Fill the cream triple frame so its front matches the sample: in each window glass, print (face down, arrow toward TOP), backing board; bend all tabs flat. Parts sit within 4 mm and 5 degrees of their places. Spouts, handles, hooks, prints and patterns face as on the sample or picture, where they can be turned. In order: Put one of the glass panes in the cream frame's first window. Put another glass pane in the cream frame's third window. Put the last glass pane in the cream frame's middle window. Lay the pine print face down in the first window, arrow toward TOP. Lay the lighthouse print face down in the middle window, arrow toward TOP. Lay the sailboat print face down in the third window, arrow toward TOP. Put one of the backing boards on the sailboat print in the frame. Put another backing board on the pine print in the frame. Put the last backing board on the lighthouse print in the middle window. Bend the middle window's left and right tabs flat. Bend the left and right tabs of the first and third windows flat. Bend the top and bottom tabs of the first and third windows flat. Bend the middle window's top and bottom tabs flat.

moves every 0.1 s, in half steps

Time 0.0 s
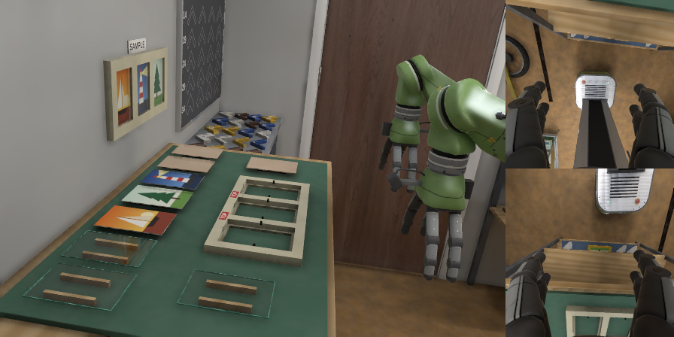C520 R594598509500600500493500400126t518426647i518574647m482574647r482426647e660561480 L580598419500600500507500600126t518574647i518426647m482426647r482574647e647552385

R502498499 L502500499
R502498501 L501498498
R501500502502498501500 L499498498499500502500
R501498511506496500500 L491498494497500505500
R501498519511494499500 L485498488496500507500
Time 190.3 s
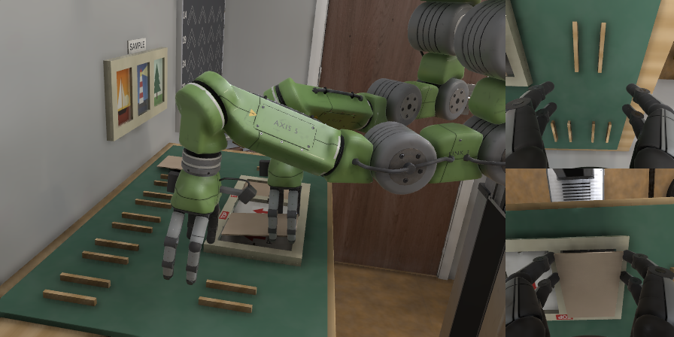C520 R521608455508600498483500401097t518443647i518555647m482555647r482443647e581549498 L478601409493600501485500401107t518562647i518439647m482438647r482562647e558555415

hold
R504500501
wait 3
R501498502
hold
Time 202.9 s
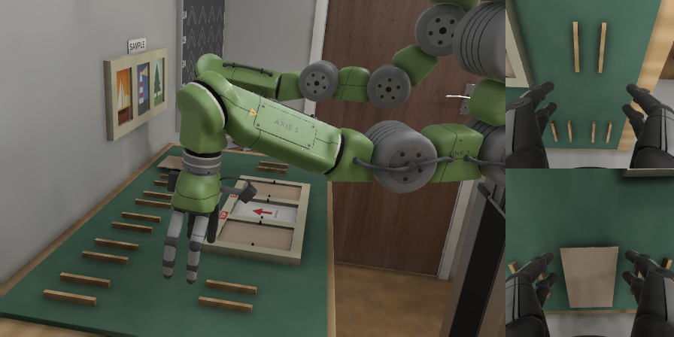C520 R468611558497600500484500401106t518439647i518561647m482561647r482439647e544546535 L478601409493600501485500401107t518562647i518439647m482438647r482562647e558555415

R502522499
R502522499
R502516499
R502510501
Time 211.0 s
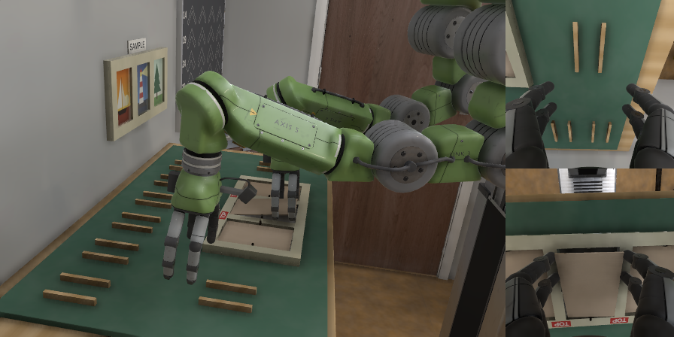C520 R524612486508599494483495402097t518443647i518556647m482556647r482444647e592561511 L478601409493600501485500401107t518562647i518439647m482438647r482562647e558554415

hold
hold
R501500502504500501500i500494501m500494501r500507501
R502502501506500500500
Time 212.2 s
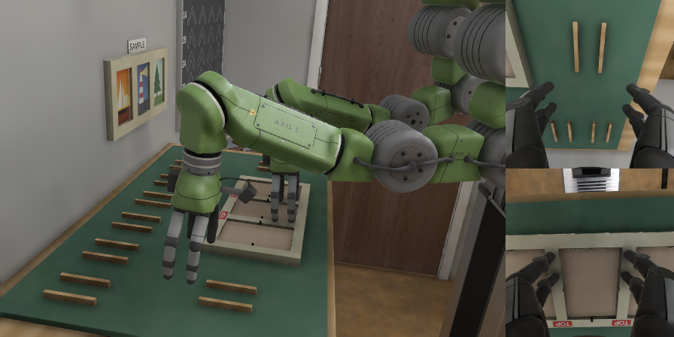C520 R524613487509600498483499401103t518440647i518559647m482559647r482441647e592560511 L478601409493600501485500401107t518562647i518439647m482438647r482562647e558554415

Rt500498500
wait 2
R502498501
R502494501
R502488501
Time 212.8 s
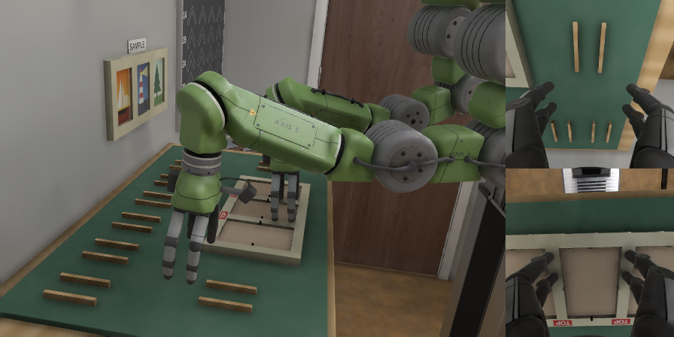C520 R524612486509600498483499401105t518439647i518560647m482560647r482440647e592560511 L478601409493600501485500401107t518562647i518439647m482438647r482562647e558554415

R502480501i500501500
R502472501m500501500
R502476501r500499500
R504484501
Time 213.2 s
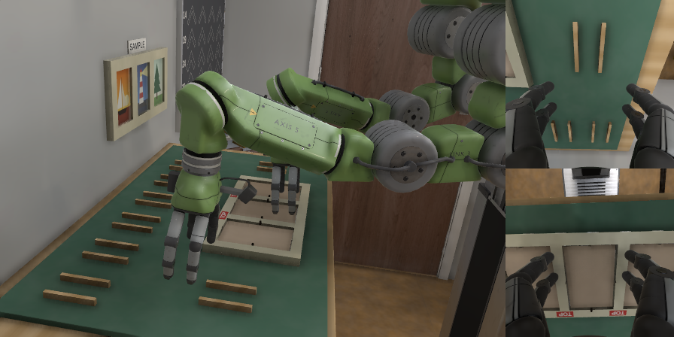C520 R524607486509600498483499401105t518439647i518560647m482561647r482439647e591558511 L478601409493600501485500401107t518562647i518439647m482438647r482562647e558554415

R504492501
hold
hold
R500500500501500502500t500499500i500502500m500501500r500499500
R496500501e496514499 Le498498499
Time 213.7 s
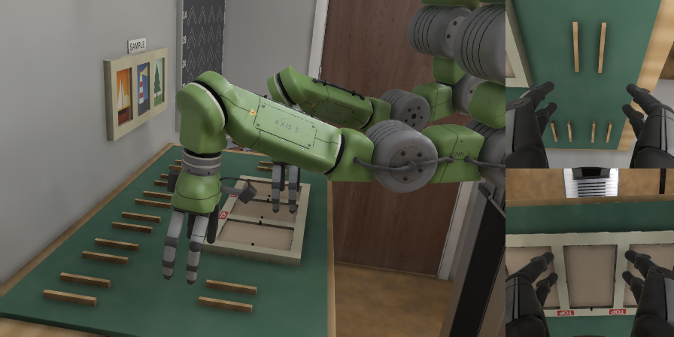C520 R524607486508600498483499401106t518439647i518561647m482561647r482439647e591557511 L478601409493600501485500401107t518562647i518439647m482438647r482562647e558554415

R487500503500500506500i500501500
R478502505501500511500
R469502506502500515500
R467504506504500516500
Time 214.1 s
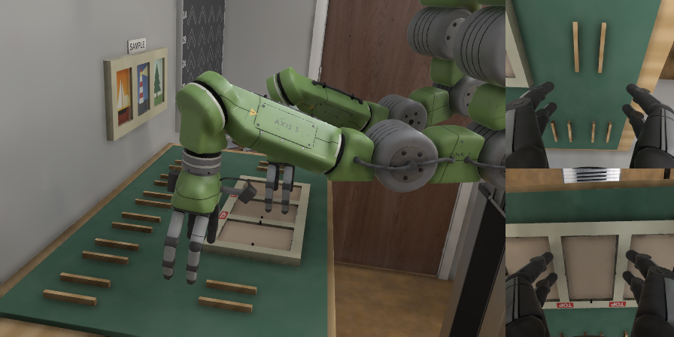C520 R519607487502600499483499401108t518438647i518562647m482561647r482438647e590561510 L478601409493600501485500401107t518562647i518439647m482438647r482562647e558554415

R465502505504500518500
R465502505504500518500
R467502506502500515500
R474502506503500513500
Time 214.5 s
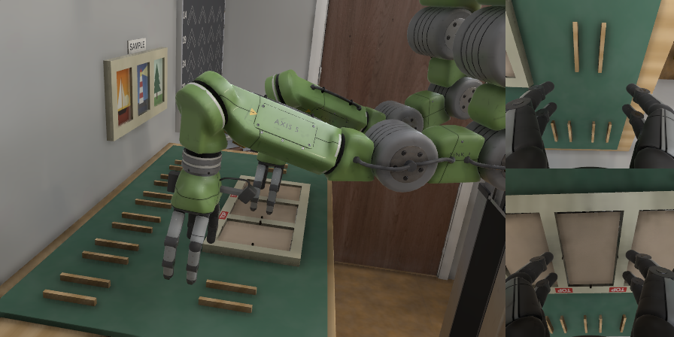C520 R511608488491600502484500401108t518438647i518562647m482561647r482438647e589565510 L478601409493600501485500401107t518562647i518439647m482438647r482562647e558554415

R484504504502502509500
R494508500500502506500
R500514500
R502520501
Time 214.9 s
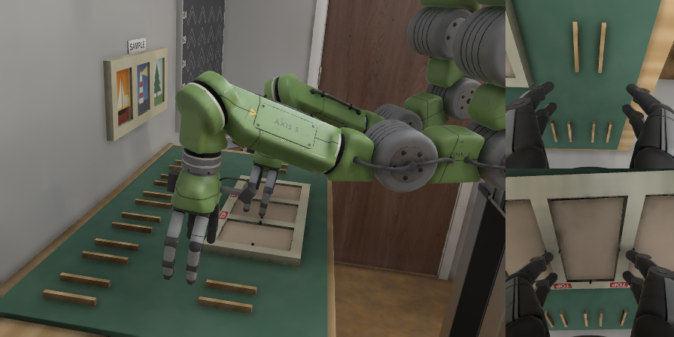C520 R508610489486599503483500402108t518438647i518562647m482561647r482438647e589567510 L478601409493600501485500401107t518562647i518439647m482438647r482562647e558554415

R502516501
R502510501
hold
hold
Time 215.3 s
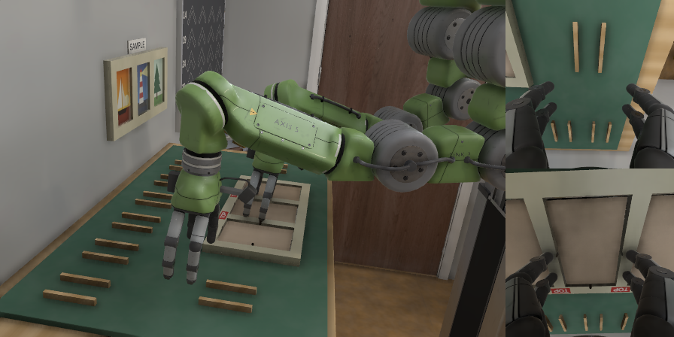C520 R508613489486599502483500402108t518438647i518562647m482561647r482438647e589568510 L478601409493600501485500401107t518562647i518439647m482438647r482562647e558554415

hold
Rt500506500i500495500m500495500r500505500
Rt500512500i500489500m500490500r500511500
Rt500511500i500488500m500489500r500512500
Rt500498500i500488500m500489500r500512500
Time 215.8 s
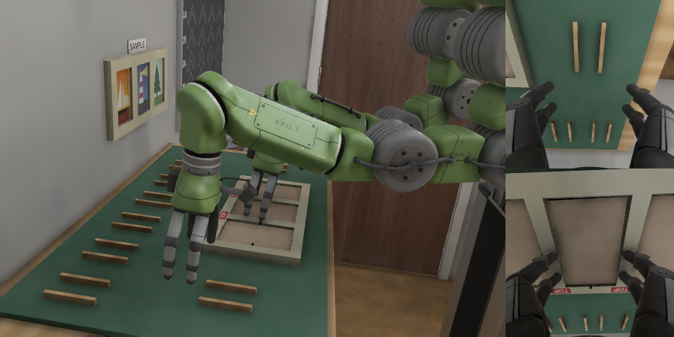C520 R508613489486599502483500402096t518445647i518557646m482553647r482447647e589568510 L478601409493600501485500401107t518562647i518439647m482438647r482562647e558554415

Rt500495500i500500501m500489500r500512500
Rm500489500r500512500
Rt500506501i500489501m500493500r500507500
Rt500509501i500487501m500495500r500505500
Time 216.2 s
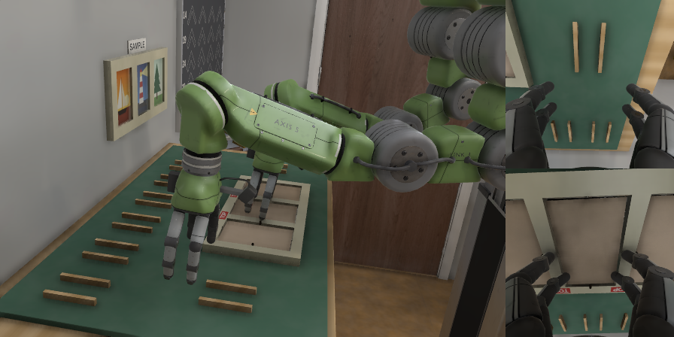C520 R508612489486599502483500402098t518442647i518555647m482541647r482460647e589568510 L478601409493600501485500401107t518562647i518439647m482438647r482562647e558554415

Rt500511500i500483500m500494499r500506499
Rt500510499i500484499m500493499r500507499
Rt500510499i500485499m500493499r500506499
Rt500510499i500487499m500494499r500506499
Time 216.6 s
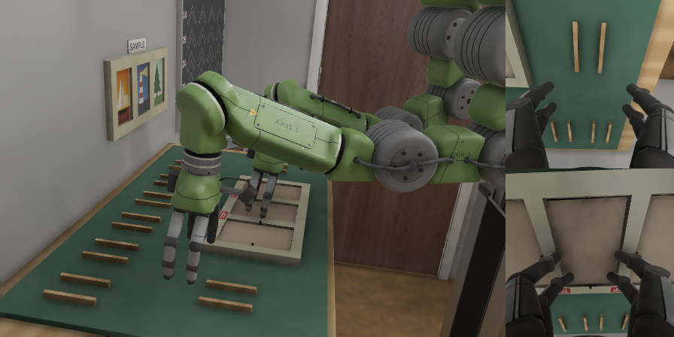C520 R508613489486599502483500402076t518451646i518543646m482534646r482467646e589568510 L478601409493600501485500401107t518562647i518439647m482438647r482562647e558554415

Rt500509500i500489500m500494500r500506500
Rt500508500i500488500m500496500r500503500
Rt500509500i500488499m500496500r500503500
Rt500505500i500504500m500509501r500491501
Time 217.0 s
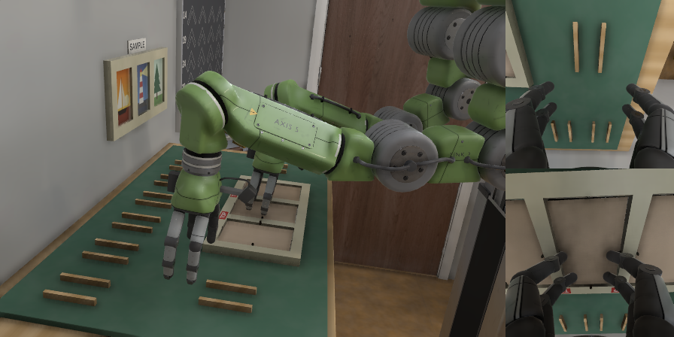C520 R508613489486599503483500402055t518460646i518531646m482528646r482472645e589568510 L478601409493600501485500401107t518562647i518439647m482438647r482562647e558554415

R502500501i500507501m500509501
hold
Rt500503500
R500498500t500501501i500504500m500504500r500496500
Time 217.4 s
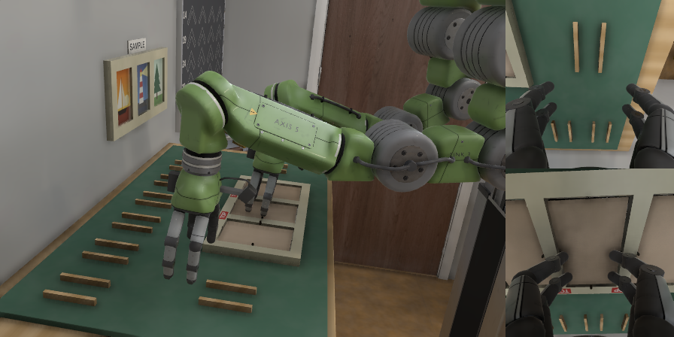C520 R508613489486599503483501402060t518461646i518537647m482537647r482463646e589568510 L478601409493600501485500401107t518562647i518439647m482438647r482562647e558554415

R500494500t500500501i500503500
R500494500
Rt500499500
R502504501
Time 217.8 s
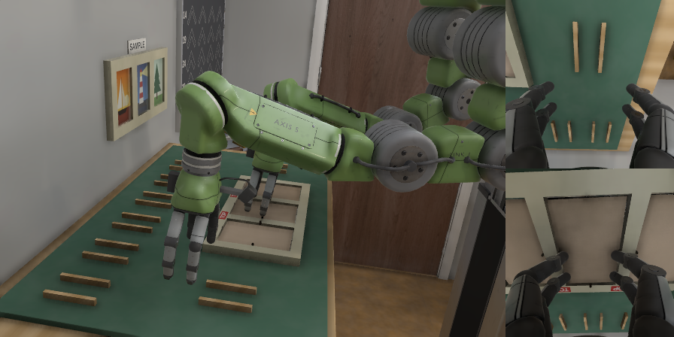C520 R508612489486599503483500402063t518461647i518540647m482540647r482460646e589567510 L478601409493600501485500401107t518562647i518439647m482438647r482562647e558554415

R502508501t500499499
R502512501500498500500t500497499i500503500m500502500r500497500
R502514501i500504500
R502516501t500497500i500505500m500502500r500498500
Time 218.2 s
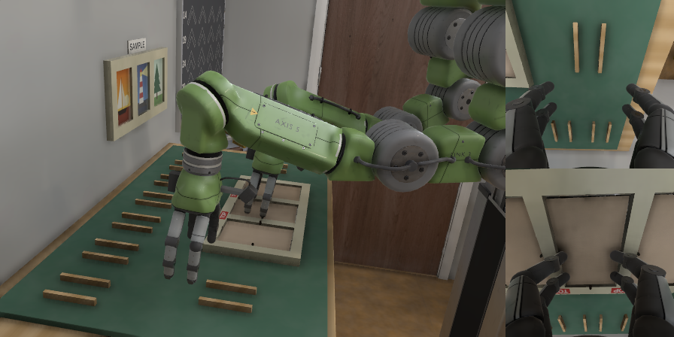C520 R508613489486599503483500401063t518459646i518538646m482541647r482459646e589568510 L479600409493600501485500401107t518562647i518439647m482438647r482562647e558554415

R502516501t500497500i500506500
R504514501t500498501i500507500
R504514501i500508501
R504510501t500498501i500509501
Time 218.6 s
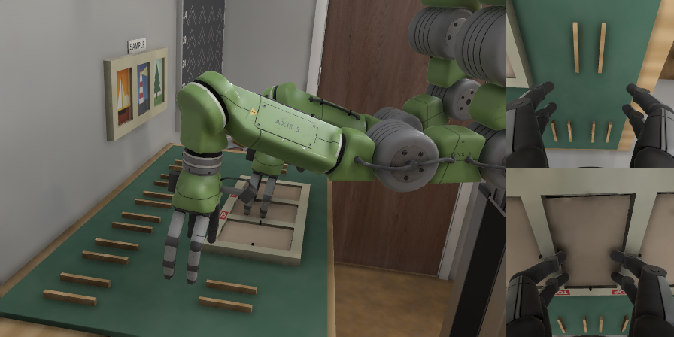C520 R508614489486599503483501401064t518458646i518538646m482542647r482458646e589568510 L479600409493600501485500401107t518562647i518439647m482438647r482562647e558554415

R504504501i500510501
R502490501t500497501i500511501
R502472499i500511501
R502464499t500494500i500514500m500506500r500494500
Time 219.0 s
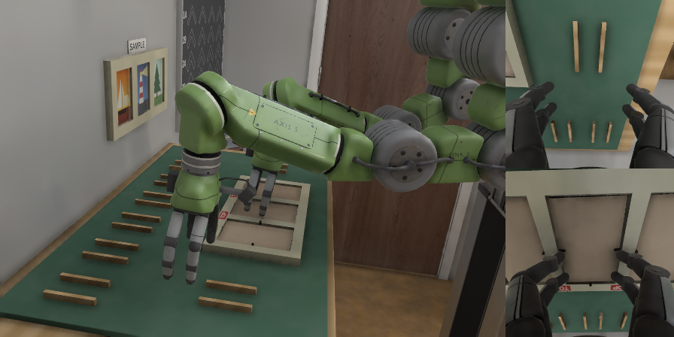C520 R508610489486599503483500401077t518456647i518548647m482542647r482458646e588567510 L478601409493600501485500401107t518562647i518439647m482438647r482562647e558554415

R504470501t500490499m500512500r500488500
R504482501t500486499i500510499m500516500r500484500
Rt500487500i500509500m500515500r500485500
hold
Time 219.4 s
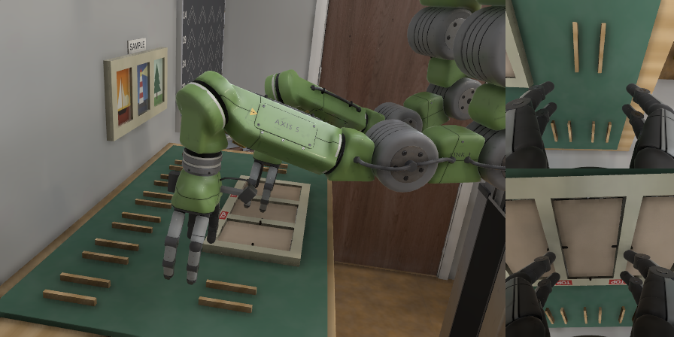C520 R508607489486599503483500401104t518440647i518560647m482559647r482441647e588565510 L479601409493600501485500401107t518562647i518439647m482438647r482562647e558554415

hold
hold
hold
R503498503 L503498503
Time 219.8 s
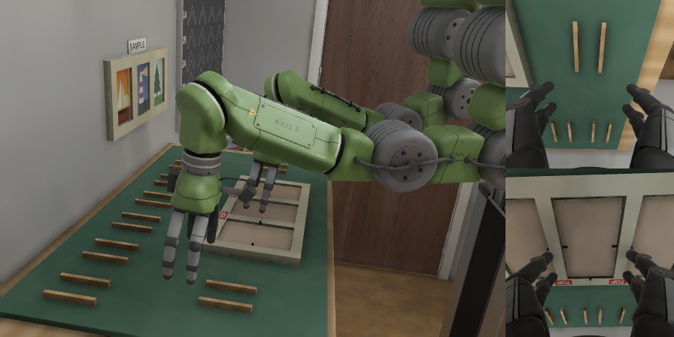C520 R508607489486599503483500401108t518438647i518562647m482562647r482438647e588565510 L478601409493600501485500401107t518562647i518439647m482438647r482562647e558554415

R503498505 L505498505
R505500514 L509500513
R506500524 L513502522
R509500537 L517504531
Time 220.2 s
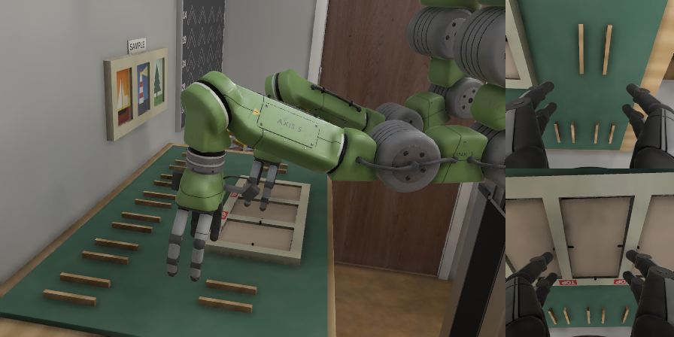C520 R509608492486599503483500401108t518438647i518562647m482562647r482438647e589566510 L480601412493600501485500401107t518562647i518439647m482438647r482562647e560555416

R511500546 L522506541499500502500
R511502554 L528506553
R511502559 L533508562501500502500
R513502561 L536510574501502502500
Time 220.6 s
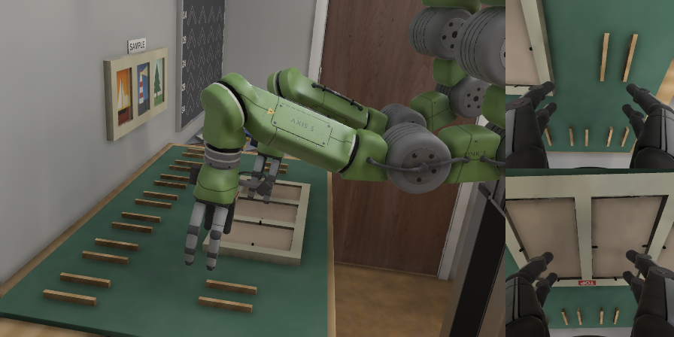C520 R511608504486599502484500401108t518438647i518562647m482562647r482438647e593567513 L486603424491600501485500401107t518562647i518439647m482438647r482562647e566556419

R513500561500502500500 L541514581501502502500
R511502559 L544514586501502502500
R509500552 L546514586501500502500
R510500542 L541512581503500503500
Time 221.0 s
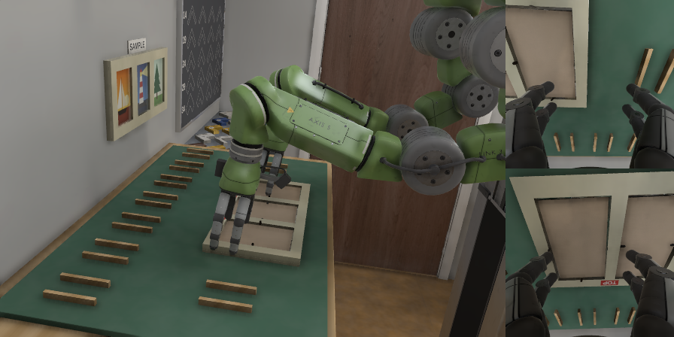C520 R513608516486599502483499401108t518438647i518562647m482562647r482438647e595567515 L495606442488599501484499401107t518562647i518439647m482438647r482562647e575558422

R506500531 L537510572501502502500
R506500518 L532508560501502502500
R504500509 L526508550
L521506539502500501500
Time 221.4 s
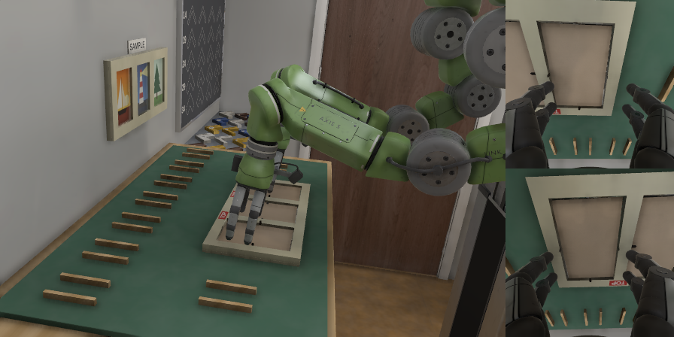C520 R514609520486599502483500402108t518438647i518562647m482562647r482438647e596568516 L501608454487599502483499401107t518562647i518439647m482438647r482562647e579559423

L515504529
R500502500 L511506520
R500506500 L508508510
R502514499 L505514503
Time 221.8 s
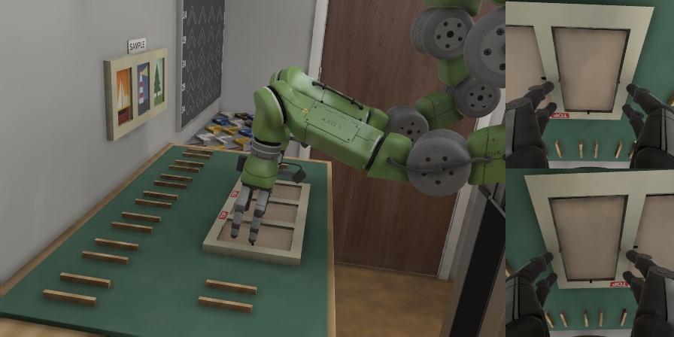C520 R513610520486599502483500402108t518438647i518562647m482562647r482438647e596568516 L503609458487599502483500401107t518562647i518439647m482438647r482562647e580559424

R502518499 L502520501
R502516499 L502518499
R502510501 L502510499
L502504499499500502500
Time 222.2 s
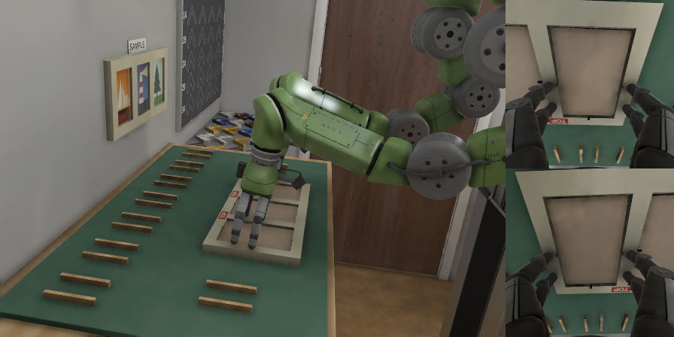C520 R513613520486599502483500402108t518438647i518562647m482562647r482438647e597569516 L503613458487599502483500401108t518562647i518439647m482438647r482562647e580560423

hold
hold
Rt500504500i500498500m500498500r500502500 Lt500497500i500502500m500501500r500498500
Rt500509500i500492500m500492500r500508500 Lt500491500i500507500m500507500r500492500
Rt500512500i500488500m500489500r500512500 Lt500488500i500511500m500510500r500488500
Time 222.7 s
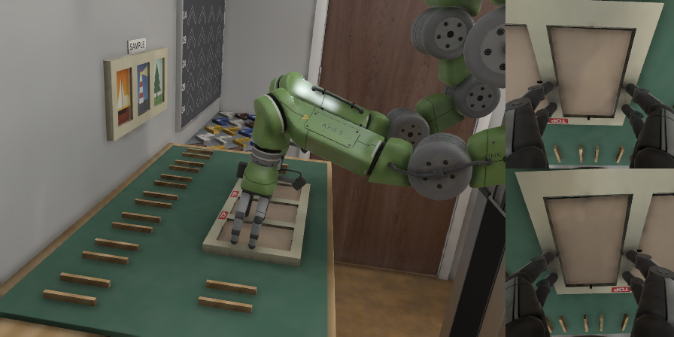C520 R514613520486599502483500402106t518440647i518562647m482561647r482439647e597569516 L503613458486599502483500401106t518561647i518438647m482439647r482561647e580560423

Ri500488500m500489500r500512500 Lt500490500i500512500m500510500r500488500
R501500498t500496500i500501500m500489500r500512500 Lt500504500i500501500m500510499r500488500
Rm500489500r500512500 Lm500511499r500488500
Rt500497500i500498500m500494500r500505500 Lt500506500m500511500r500490500
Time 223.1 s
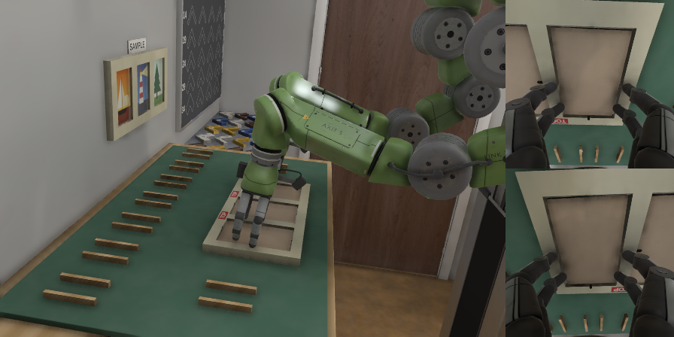C520 R513613520486599502483500402099t518442647i518557646m482545647r482456647e597569516 L503613458486599502483500401099t518558647i518443646m482454646r482544647e580560423

Rt500510500i500484500m500491499r500509499 Lm500505500r500495500
Rt500513500i500481500m500490499r500510499 Lm500505500r500497500
Rt500511500m500492499r500508499 Lt500488500i500512501m500509499r500491499
Rt500510500i500486500m500494500r500506500 Li500512501
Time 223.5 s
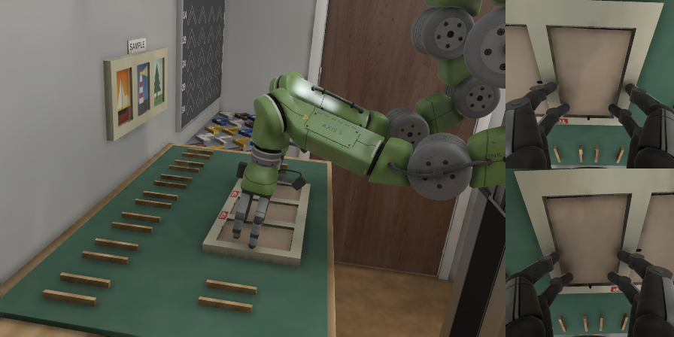C520 R513613520486599502483500402080t518450647i518546646m482535646r482466646e597569516 L503613458486599502483500401098t518558647i518443646m482462646r482537647e580560423

Rt500509500i500489500m500495500r500505500 Lt500488500i500514501m500508499r500491499
Rt500509500i500490500m500495500r500506500 Lt500490500i500514500m500507499r500493499
Lt500491500i500514500m500506500r500494499
Rt500509499i500488499m500496499r500503499 Lt500492500i500513500m500505500r500495500
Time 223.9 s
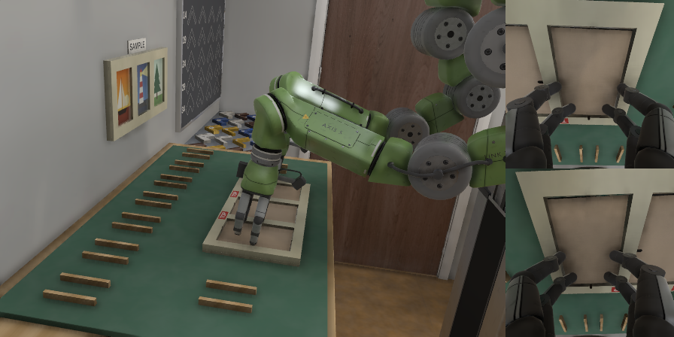C520 R513613520486599502483500402062t518458647i518536646m482530646r482472646e597569516 L503613458486599502483500401079t518547647i518452646m482471645r482527645e580560423

Rt500505500i500502500m500508501r500490501 Lt500492500i500512500m500505500r500495500
Rt500504500r500490501 Lt500492500i500510500m500505500r500495500
hold
hold
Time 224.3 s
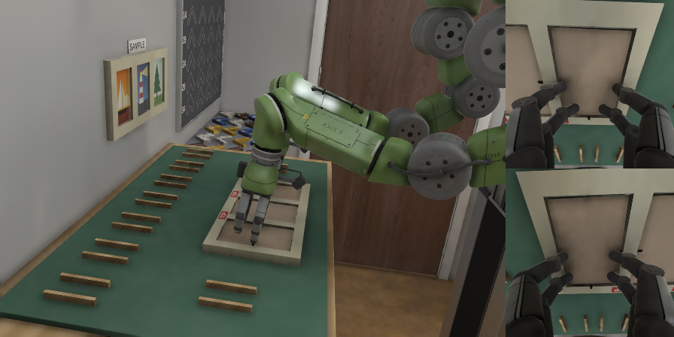C520 R513613520486599503483500402059t518461647i518536646m482536647r482464647e597569516 L503613458486599502483500401066t518540647i518458647m482476645r482522645e580560423

Rt500503500 L501500498
Rt500504500
L502498501
hold
